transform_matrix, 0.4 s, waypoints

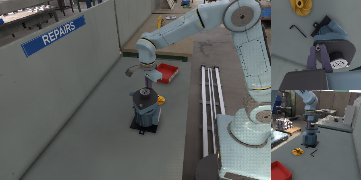R 545 -5 185, 0 1 -100, -78 63 1, 11. Camera 388 629 648, 26 -75 -61, -96 -29 -6
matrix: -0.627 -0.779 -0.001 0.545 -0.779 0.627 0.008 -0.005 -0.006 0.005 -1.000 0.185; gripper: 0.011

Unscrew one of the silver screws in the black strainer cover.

matrix: 0.196 -0.981 0.003 0.546 -0.981 -0.196 0.004 -0.003 -0.004 -0.004 -1.000 0.185; gripper: 0.008
